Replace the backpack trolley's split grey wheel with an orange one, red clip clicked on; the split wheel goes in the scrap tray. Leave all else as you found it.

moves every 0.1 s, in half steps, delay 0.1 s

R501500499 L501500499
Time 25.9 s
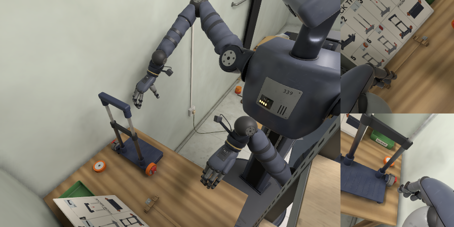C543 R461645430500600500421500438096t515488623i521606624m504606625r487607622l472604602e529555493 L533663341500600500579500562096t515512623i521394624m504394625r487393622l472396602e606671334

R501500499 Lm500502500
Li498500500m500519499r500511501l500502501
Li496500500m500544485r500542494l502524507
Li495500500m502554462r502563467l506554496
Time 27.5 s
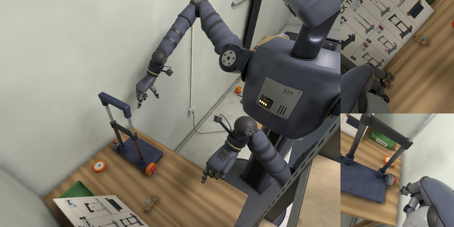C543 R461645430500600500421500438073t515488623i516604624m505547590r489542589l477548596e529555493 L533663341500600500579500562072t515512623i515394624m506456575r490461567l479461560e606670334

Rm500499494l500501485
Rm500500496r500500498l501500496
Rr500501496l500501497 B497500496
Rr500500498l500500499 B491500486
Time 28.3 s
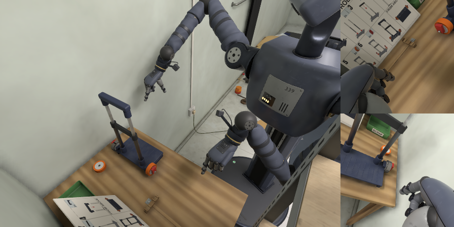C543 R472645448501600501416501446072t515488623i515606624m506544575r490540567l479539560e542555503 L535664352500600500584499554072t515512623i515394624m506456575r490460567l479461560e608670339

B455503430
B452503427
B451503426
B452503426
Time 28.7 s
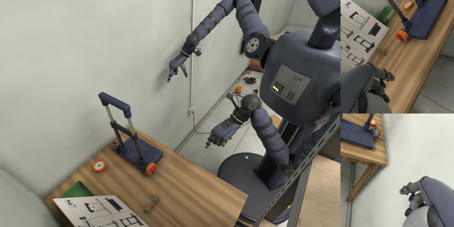C543 R504645487500600500406500465072t515488623i515606624m506544575r490540566l479539560e582555525 L545664380500600500594500535072t515512623i515394624m506456575r490460567l479461560e612670351

B455503429
L500500500 B460503437
B466502448
B473502461
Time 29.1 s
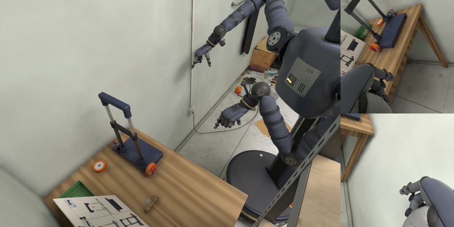C543 R541644517500600499401500484072t515488623i515606624m506544575r490540566l479539560e626555538 L560663404500600500599500516072t515512623i515394624m506456575r490460567l479461560e619670361

R497502497 L499502496 B481501473
R503500500 B491501487
R500500497
L497502497
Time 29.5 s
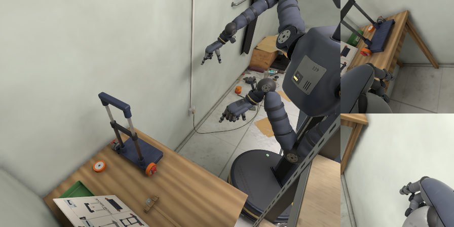C543 R555644525499600500400499491072t515488623i515606624m506544575r490540566l479539560e646554541 L566663411500600500600500509072t515512623i515394624m506456575r490460567l479461560e624670365

hold
hold
hold
R493514499499496504500t500505501i500495501 L496492513506504500500t500495501i500505501e480494497 B500500500
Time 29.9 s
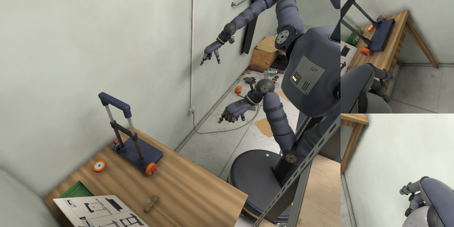C543 R554644524500600500400500491072t515488623i515606624m506544575r490540566l479539560e645554541 L565663410500600500600500509072t515512623i515394624m506456575r490460567l479461560e624670365

R477534494499490507500t500512502i500489502 L480484525511508500500t500488502i500511502e459488496
R462556490497484508500t500513501i500492501 L463472542517514500500t500487501i500513501e435478492
R455572486497480511500t500505500i500494500 L458460557521518499500t500488500i500513500e419466490
R455580477499476516500t500503500i500495500 L458446562523518500500t500490500i500511500e408456493
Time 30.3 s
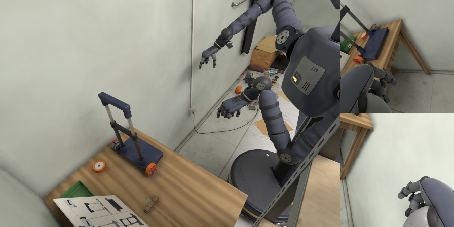C543 R548653522495600498402495482054t515500625i515595625m506544575r490540566l479539560e641561544 L560659417501600509600499501053t515499625i515408626m506456575r490460567l479461560e616668364

R458584466500472517500t500506501i500493501m500500499l500500499 L459436564523518500500t500489500i500512500e405446496
R463584455501470516500t501523499i501478500m500500497r500500497l500500498 L465426561518516499500t500494500i500506500r500500499e404436500
R467582448503468517500t500505500i500494500m500500499r500500499l500500499 L470420555514514500500t501476497i502523497m500500497r500500497l500499498e405424504
R476582442501470518500t499493499i499507499m500500501r500500501l500500501 L480414551508510500500t500497500i500503500m500500499r500500499l500499500e409414506
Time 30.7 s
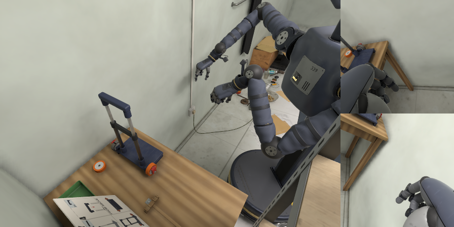C543 R538671514485599496409485463033t516514625i516579626m506544573r490540565l479539559e630579549 L551645431503597522599499489035t515488625i515421625m506456574r490460566l479461560e596657363

R483580438501472518500 L490408547504508501500t499501500i499500500m500500501r500500501e414402510
R493580434503474520500 L501404544t499506501i498492501l500500501e419392513
R501578431503474520500t500498500i500502500e487598487 L510406538499500501500m500500501e431388516
R511566438501480518500e510598484 L517416531497498503500i500498500e448396516
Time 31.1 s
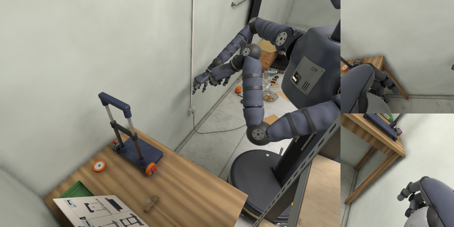C543 R534688500473596493421474444050t515502624i515591625m506544574r490540566l479539560e624599549 L549625440504597524599500485029t515484625i515424625m506456574r490460566l479461560e578637365

R518556450501488518500 L521430524496498504500e463408517
R524552456500490517500 L524436521496496504500e470410513
R537558452501492518500 L533428521496494504500e469384506
R549562453504496521500e581610456 L538422524496492504500e476362507
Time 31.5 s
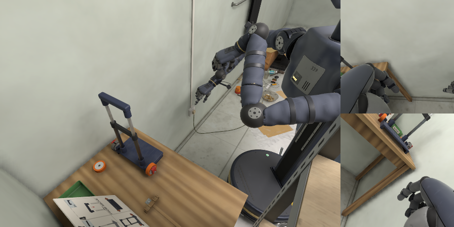C543 R537700489462592490432464436050t515502625i515591626m506544574r490540566l479539560e627618545 L553610446500598521599502487029t515484625i515423625m506456574r490460566l479461560e568615369

R574560472507506518500 L545422523496490507500e486360511
R588544497510514516500 L551426523496488507500e501370516
R596522523510518507500 L544442518497490506500e508394511
R595498538508520500500 L530462513499494504500e513422510
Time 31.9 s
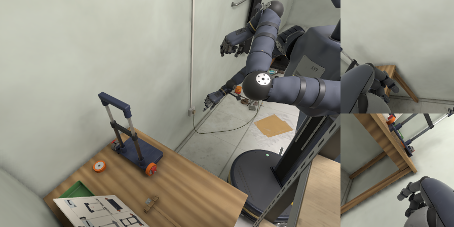C543 R553711485450587497433460438050t515502625i515591626m506544574r490540566l479539560e650637534 L562594451494598518600507495029t515484625i515423625m506456574r490460566l479461560e565586372

R585468534503518492500 L516480507e507458501
R578446521494514486500e586450487
R562432491484510482500e557444503
R545432463477506477500e530456507
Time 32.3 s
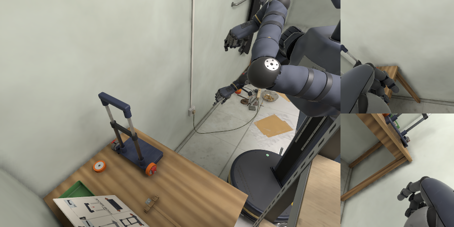C543 R570703492456590502424464446050t515502625i515591626m506544574r490540566l479539560e674632528 L565591452493598517600508496029t515484625i515423625m506456574r490460566l479461560e567575373

R528436443473504476500
R518442434470504476500
R513448434470504479500
R508454438473502482500
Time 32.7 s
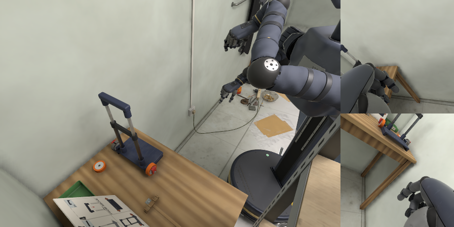C543 R577690479472595485416469456050t515502625i515591626m506544574r490540566l479539560e679626528 L565591452493598517600508496029t515484625i515423625m506456574r490460566l479461560e567576373

R506466452480502486500
R503476466486502489500
R501488482492500494500
R501496493
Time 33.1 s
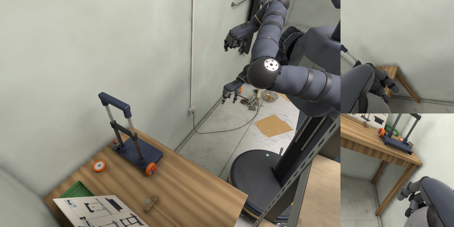C543 R578683469481595473412472461050t515502625i515591626m506544574r490540566l479539560e679630527 L565591452493598517600508496029t515484625i515423625m506456574r490460566l479461560e567576373

hold
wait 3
R504502501 L504500499
hold
hold
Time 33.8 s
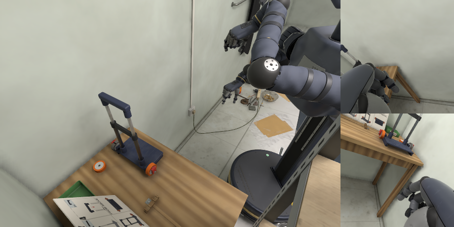C543 R578683469482594473412472461050t515502625i515591626m506544574r490540566l479539560e678630527 L565591452493598517600508496029t515484625i515423625m506456574r490460566l479461560e567576373

hold
Re503512492
Re513530470
Re521544450
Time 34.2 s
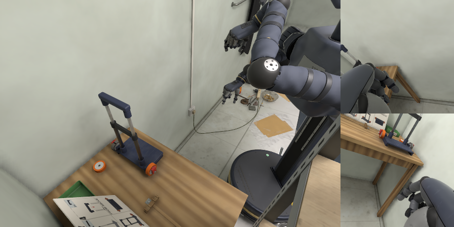C543 R578683469482595473412472461050t515502625i515591626m506544574r490540566l479539560e679630527 L565591452493598517600508496029t515484625i515423625m506456574r490460566l479461560e567576373

Re521550439 L504498501
Re520554432
R501500501e515554428
Re510554422
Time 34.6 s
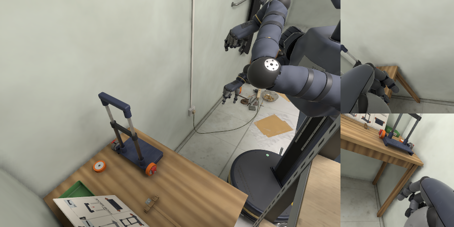C543 R578683469482594473412472461050t515502625i515591626m506544574r490540566l479539560e684639515 L565590452493598517600508496029t515484625i515423625m506456574r490460566l479461560e567576373

Re504552417
Re499544431
hold
hold
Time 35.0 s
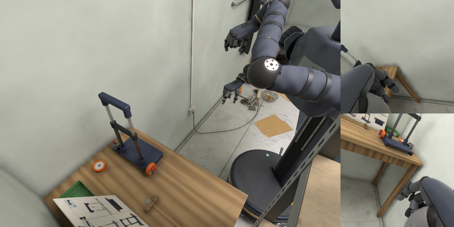C543 R578683469482594473412472461050t515502625i515591626m506544574r490540566l479539560e686649498 L565590452493598517600508496029t515484625i515423625m506456574r490460566l479461560e567576373

hold
hold
B505500497
B515500492
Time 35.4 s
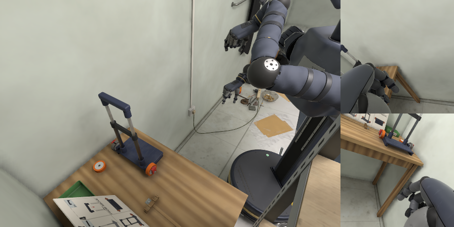C543 R578683469482594473412472461050t515502625i515591626m506544574r490540566l479539560e686650498 L565590452493598517600508496029t515484625i515423625m506456574r490460566l479461560e567576373

B526500485
B537499478
B546499473
B554498470
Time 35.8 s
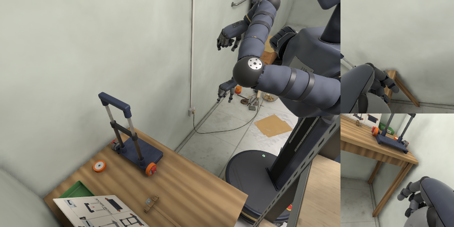C543 R569683472480594474411472465050t515502625i515591626m506544574r490540566l479539560e680650496 L555590455494598518599508492029t515484625i515423625m506456574r490460566l479461560e556576376

B559498467
B565498464
B568498464
L496502501 B569497462
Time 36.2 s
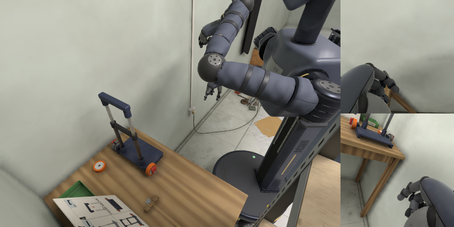C543 R549683480478594476408472474050t515502625i515591626m506544574r490540566l479539560e662650493 L534590464495598518598508482029t515484625i515423625m506456574r490460566l479461560e528576384

B568497462
B566498465
B562498468
B556498469
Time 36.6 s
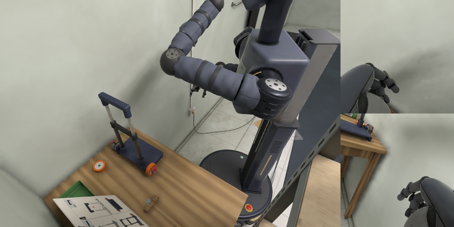C543 R528683490475594478405472484050t515502625i515591626m506544574r490540566l479539560e642650491 L512591477498598519595508471029t515484625i515423625m506456574r490460566l479461560e497576398

B548498473
B540499479
B530499485
L504498496 B519499491
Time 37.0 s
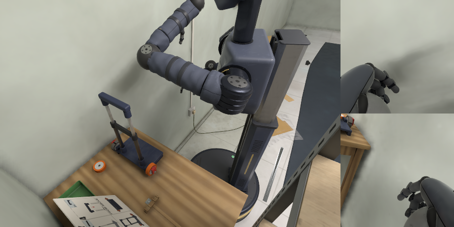C543 R515683499474594480404472492050t515502625i515591626m506544574r490540566l479539560e628650491 L497591487499598519593508464029t515484625i515423625m506456574r490460566l479461560e475576411

B508499496
B502499503
B499499511
B499499520
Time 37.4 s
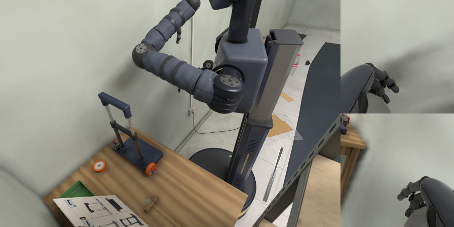C543 R512683500474594480404472492050t515502625i515591626m506544574r490540566l479539560e624650491 L494590488499598519593508463029t515484625i515423625m506456574r490460566l479461560e470576413

B500499528
R497500497 L496500499500498500500 B501499536
B500499545
R499500499 B500499553
